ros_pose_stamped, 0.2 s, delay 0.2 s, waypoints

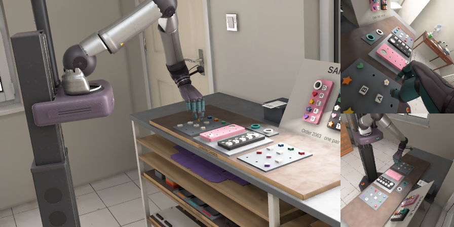R 484 141 80, 0 -1 -100, 34 -94 1, 13, tips 15 27 125, 15 67 125, 6 43 74, -10 40 66, -21 39 60. Base. Camera 145 -1604 639, 12 95 -29, 98 -16 -10
pose: {position: {x: 0.4838, y: 0.1408, z: 0.0800}, orientation: {x: 0.985, y: 0.172, z: 0.000, w: 0.003}}
gripper: {position: 0.0130}
thumb: {thumb_x: 0.0153, thumb_y: 0.0270, thumb_z: 0.1245}
index: {index_x: 0.0150, index_y: 0.0666, index_z: 0.1254}
middle: {middle_x: 0.0064, middle_y: 0.0434, middle_z: 0.0741}
ring: {ring_x: -0.0100, ring_y: 0.0404, ring_z: 0.0659}
little: {little_x: -0.0211, little_y: 0.0389, little_z: 0.0596}
base: {forward: 0.0000, left: 0.0000, turn_left: 0.000}

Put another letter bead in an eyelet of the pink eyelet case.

pose: {position: {x: 0.4828, y: 0.1786, z: 0.0579}, orientation: {x: 0.985, y: 0.172, z: -0.001, w: 0.000}}
gripper: {position: 0.0137}
thumb: {thumb_x: 0.0154, thumb_y: 0.0267, thumb_z: 0.1245}
index: {index_x: 0.0154, index_y: 0.0671, index_z: 0.1256}
middle: {middle_x: 0.0064, middle_y: 0.0435, middle_z: 0.0739}
ring: {ring_x: -0.0100, ring_y: 0.0404, ring_z: 0.0650}
little: {little_x: -0.0215, little_y: 0.0398, little_z: 0.0584}
base: {forward: -0.0001, left: -0.0001, turn_left: 0.001}
